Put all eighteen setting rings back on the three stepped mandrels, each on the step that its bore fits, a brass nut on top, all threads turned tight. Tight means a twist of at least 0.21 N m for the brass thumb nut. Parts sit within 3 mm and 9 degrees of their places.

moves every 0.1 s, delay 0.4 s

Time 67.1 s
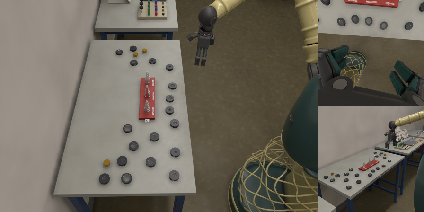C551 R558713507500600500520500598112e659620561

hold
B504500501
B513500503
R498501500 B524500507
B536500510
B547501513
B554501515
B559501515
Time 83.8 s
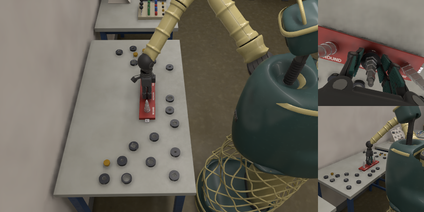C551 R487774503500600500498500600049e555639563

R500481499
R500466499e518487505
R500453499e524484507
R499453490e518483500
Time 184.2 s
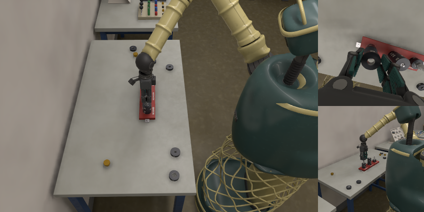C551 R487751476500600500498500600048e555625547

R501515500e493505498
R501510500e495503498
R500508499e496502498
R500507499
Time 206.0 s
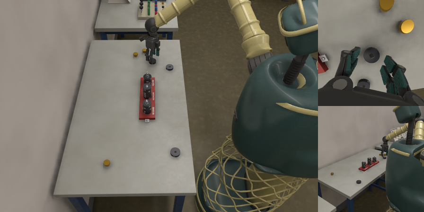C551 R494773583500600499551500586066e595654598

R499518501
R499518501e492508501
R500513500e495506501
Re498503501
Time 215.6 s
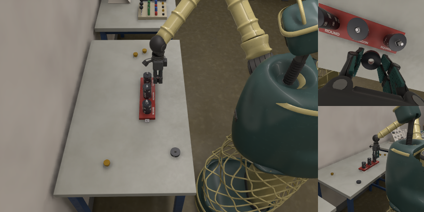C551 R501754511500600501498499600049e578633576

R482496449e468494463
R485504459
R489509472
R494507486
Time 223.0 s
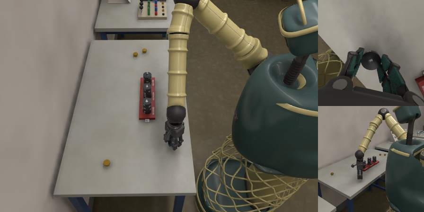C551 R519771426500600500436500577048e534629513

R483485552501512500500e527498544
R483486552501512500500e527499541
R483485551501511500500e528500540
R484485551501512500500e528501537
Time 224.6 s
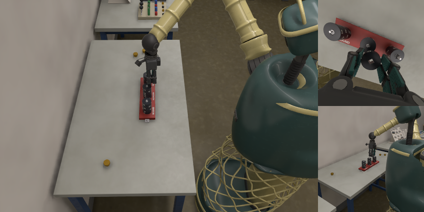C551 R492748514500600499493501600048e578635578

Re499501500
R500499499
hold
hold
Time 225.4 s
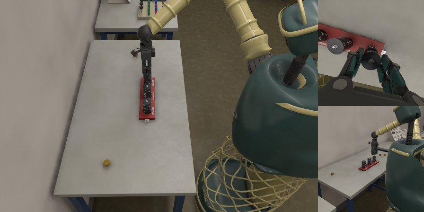C551 R487751530500600500498500600048e580639582

R501512499
R501510500
R500508499
R500505499
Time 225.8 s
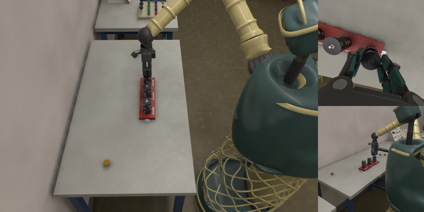C551 R487756530500600500497500600048e577641582

hold
hold
R500503500500500500518
hold
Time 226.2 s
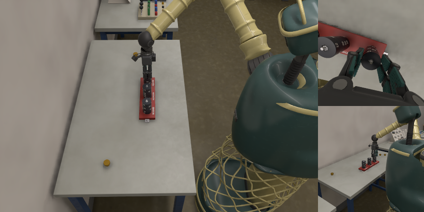C551 R487760530500600500496500600048e576642582

hold
hold
R500491499
R500479499
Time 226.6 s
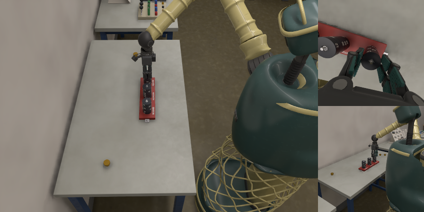C551 R487761530500600500496500600062e576642582

R500469505e516493504
R499465516e521497509
R497474532e522503513
R495491546e519511517
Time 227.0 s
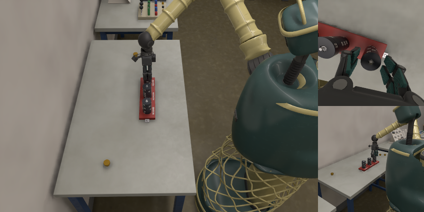C551 R487759530500600500496500600066e577641582

R494505553e515517519
R494512555e512519518
R495515554501501500500e509519516
R495516553e507519514
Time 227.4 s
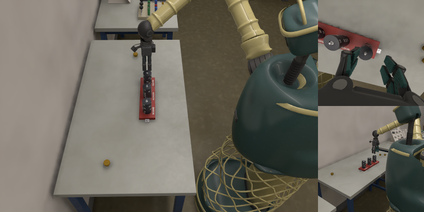C551 R486747540500600500496500600066e587642588

R495518553e505520513
R494518553e504520512
R495518554e503518510
R495517553501501500500e501518509
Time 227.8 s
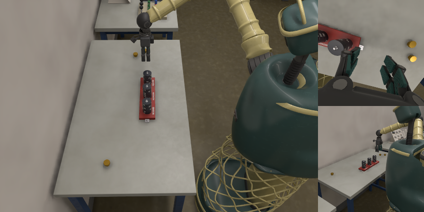C551 R484752563500600499497501600066e591651595

R495517553e499518508
R494518553e497518507
R496521545e495517505
R497523530e494514503
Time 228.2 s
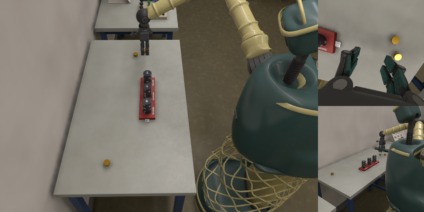C551 R482759586500600499497501600066e592660600

R498518515
R499508504
R500500499
hold
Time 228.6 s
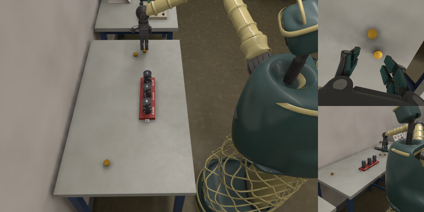C551 R479768607501600499498501600066e590667602

hold
hold
hold
R500500499
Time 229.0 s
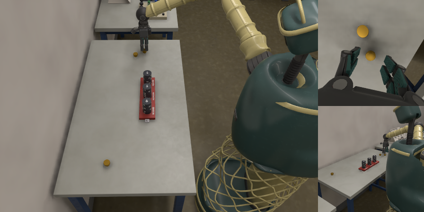C551 R479771610500600499498501600066e590667602

hold
hold
hold
hold
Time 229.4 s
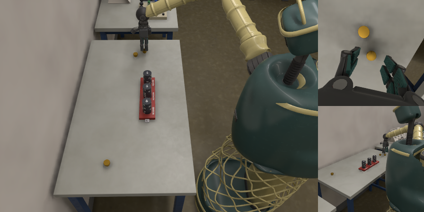C551 R479771609500600500498500600066e589668602

R500510498501500500484
R499521498
R499524499500500500500
R500518500
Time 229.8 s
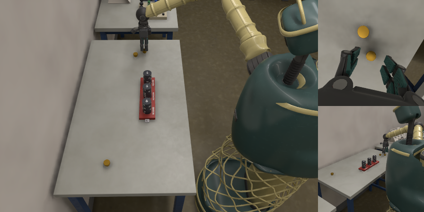C551 R479771609500600500498500600066e589668602

R501509500e501507503
Re502503502
hold
hold
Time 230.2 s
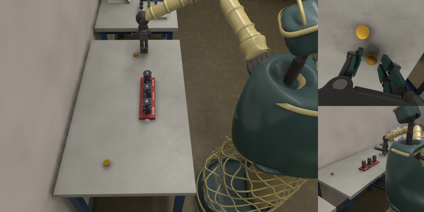C551 R478779609500600500498500600050e586670602

R500499499500500500460
R500499499500500500460
R500500500500500500460
R500500500500500500464
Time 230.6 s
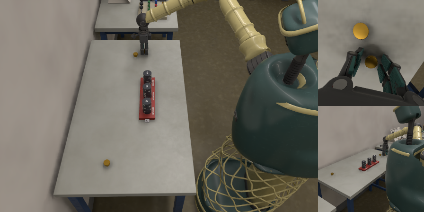C551 R479781609500600500498500600050e586671602

hold
R501499499
R501498498500499500500
R501489495500493500500
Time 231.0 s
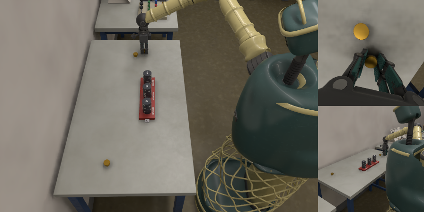C551 R479781609500600500498500600029e586671602

R501478489500483500500
R502471475500468500500e512494502
R503469462500456500500e513495503
R504471454501450500500e510495502
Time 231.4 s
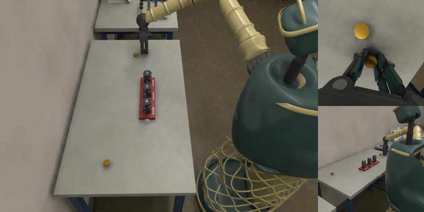C551 R479780608500600500493500600029e587670603

R505475451500448500500e507494500
R505478450500448499500e504495499
R505478451500448499500e501497499
R505479452499449499500e499496498
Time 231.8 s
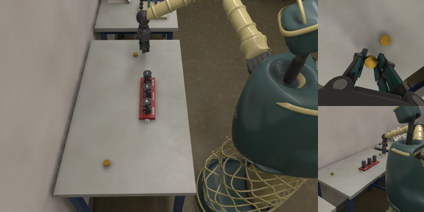C551 R480767595499600500439499579029e592668603

R505479452499449500500e497495497
R504478451500449500500e495494496
R504477450500449500500e493493495
R505478450499448499500e491493494
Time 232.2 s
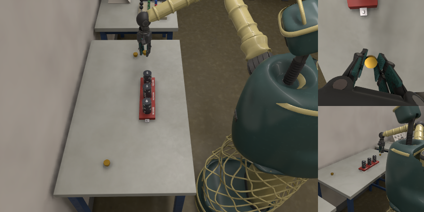C551 R482759574500600501401500513029e593666603

R505478451499448499500e490492493
R505479451499449500500e488492491
R505482452500449500500e487492491
R504489460500449500500e486497493
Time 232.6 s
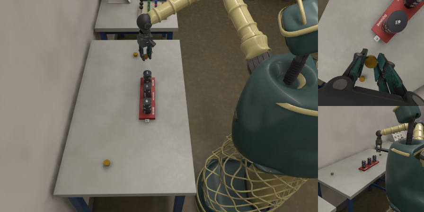C551 R484749553500600501420500440029e590662601

R502496471499452499500e488502496
R501501484499470499500
R500501495499489500500
hold
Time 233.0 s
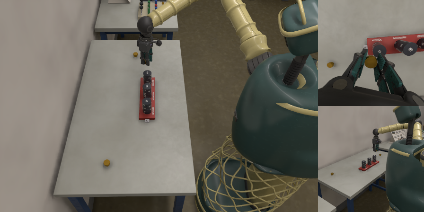C551 R486742534499600501484501401029e585659597

hold
hold
hold
hold
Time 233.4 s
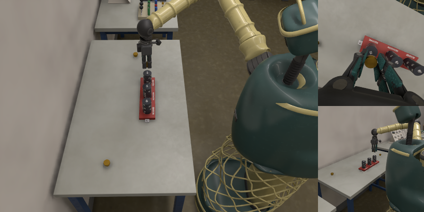C551 R487742530500600500512500401029e583660597

R501499500
hold
R500500500
hold
hold
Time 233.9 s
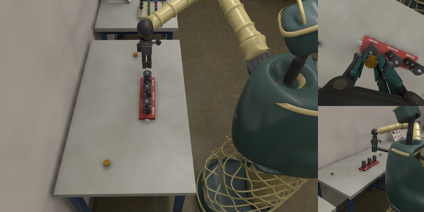C551 R487742530500600500511500401029e583660597

R501511499500499500500
R501523499500497500500
R500526499500496500500
R500520500500496500500
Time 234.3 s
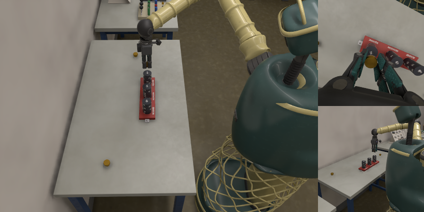C551 R487743530500600500511500401029e583660597

R501514499500497500500
R501509499500502500500e498506502
R500504499500521501500e499499499
R500502500500541500500e500493497
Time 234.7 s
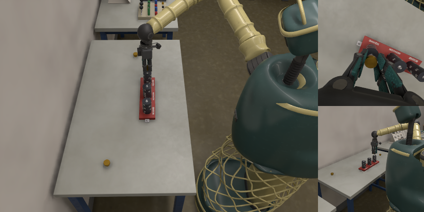C551 R486751530500600500516500401029e581663597

R500502500500551500500
R500502500500553500500e499490495
R500502500500554500500
R499502500500554500500
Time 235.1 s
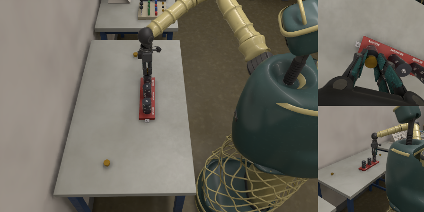C551 R487755530500600500496500400029e580662596

R499502499500554500500e497474484
R500502499500554500500e497470480
R500502499500554500500
R500502499500553500500
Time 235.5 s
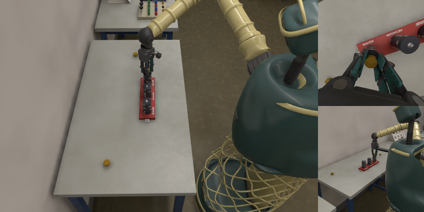C551 R487755530500600500427500432029e580656593

R500502499500554500500e496480484
R500502499500555500500
R500502499500556500500
R500503498500556500500e494476478
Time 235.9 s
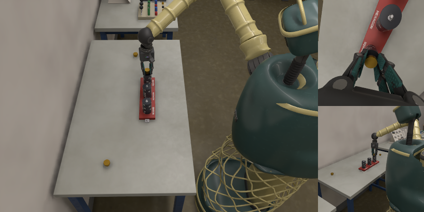C551 R487755530500600500400500505029e579645586

R500503498500556500500
R500503498499556500500
R500503498499556499500e492475469
R500503497500557499500e491476467
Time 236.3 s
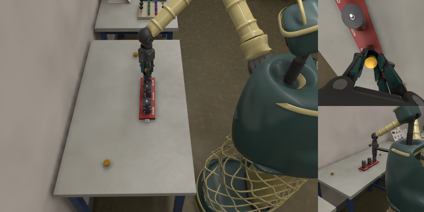C551 R487755530500600500436500577029e577635577

R500503497500556499500
R500502497500556500500
R500501496500556500500e489476458
R500500496500557500500e489479458
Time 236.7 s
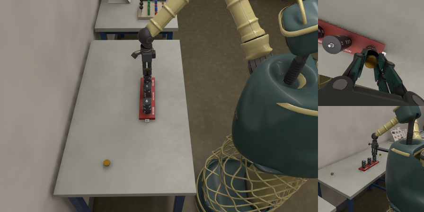C551 R487754531500600500513500599029e575624564

R500499495500556500500
R500499495500556499500
R500498495500556499500e488485452
R500497495500556500500e489488454
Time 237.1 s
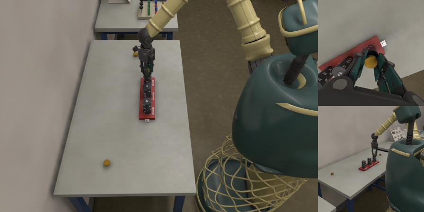C551 R487754531500600500583500556029e570613547

R500497495500544500500e491491463
R500497495500521500500
R500496495500506500500
hold
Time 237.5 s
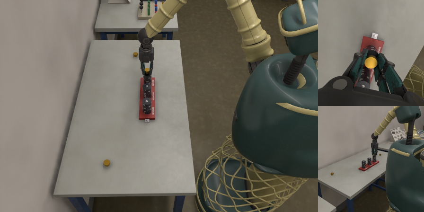C551 R487754531500600500597500477029e566607527

hold
R500497495500499500510
R500497495500499500509
R500497496
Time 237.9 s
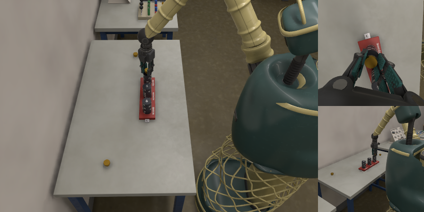C551 R487754531500600500586500449029e564606522

hold
R500500501499488500500
R500500500499466500500
R500500500500450500500e511511544
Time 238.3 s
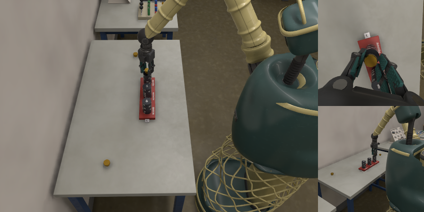C551 R487753530500600501586501450038e564605522

R500500501500445500500
R500500501500444500500
R500500500500445500500e512519546
R500499499500445500500
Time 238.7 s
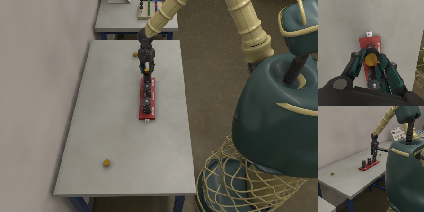C551 R487753530500600500598500481038e567608533

R500499500500445500500e511524545
R500500501500445500500
R500500500500444500500e509527540
R500500500500445500500
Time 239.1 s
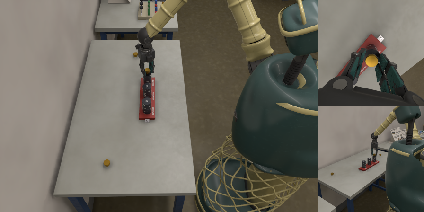C551 R487754530500600500580500560038e572616552

R501500500500445500500e507528533
R500500500500445500500
R500500500500444500500e505527528
R500500500500444500500
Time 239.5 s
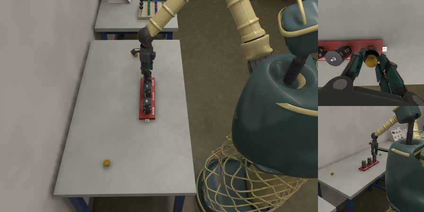C551 R487753530500600500509500600038e576627569

R501500500500445500500e504525522
R501501500500446500500
R500500500500446500500e503523517
R500500499500447500500
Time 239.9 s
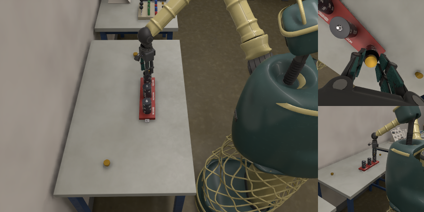C551 R487754530500600500432500574038e578638581

R500500499500447500500e502519513
R501500500500447500500
R500500500500447500500e502518511
R500500500500447500500
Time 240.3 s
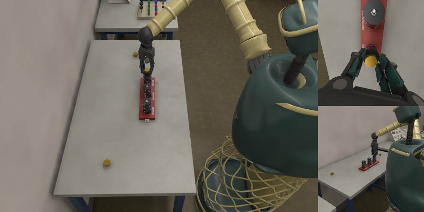C551 R487754530500600500400500501038e580648588

R500500500500447500500
R501500500500447500500e501515509
R501500499500447500500
R500500499500451500500
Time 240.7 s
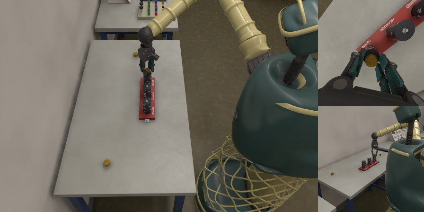C551 R487754530500600500429500429038e580655593

R500500499500469501500e501509504
hold
R501500500500499500500
R500500500
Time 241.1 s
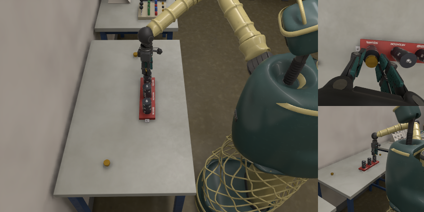C551 R487754530500600500500500400038e580660596

R500500499500500500481
hold
hold
hold
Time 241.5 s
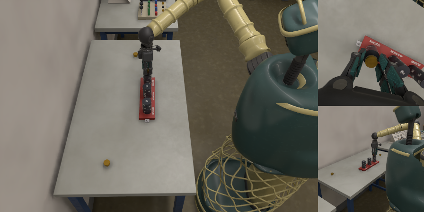C551 R487754530500600500518500402038e581662596

R500499501500504500500
R500500501500522500500
R500500501500542500500
R500500501500552500500e499488494
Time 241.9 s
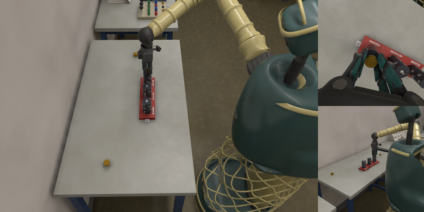C551 R487754530500600500519500402029e581662596

R500500501500554499500
R500500501500554499500e498487492
R500500501500554500500
R500500501501554500500e499485491
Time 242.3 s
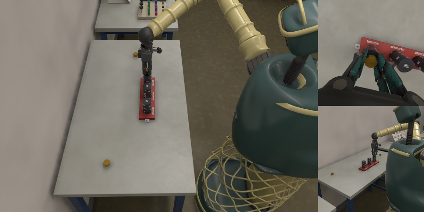C551 R487754530500600500478500403029e581658595

R500500501501554500500
R500500501500554500500
R500500500500554500500e498480486
R500500500501554499500
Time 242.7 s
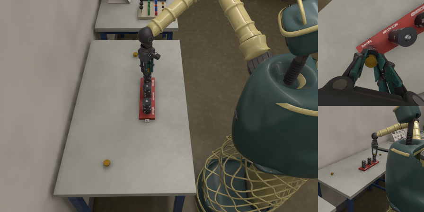C551 R487754530500600499415500448029e580652591

R500500500501555499500e496478483
R500500500501556499500
R501500500500556499500e496476478
R501500500500556499500
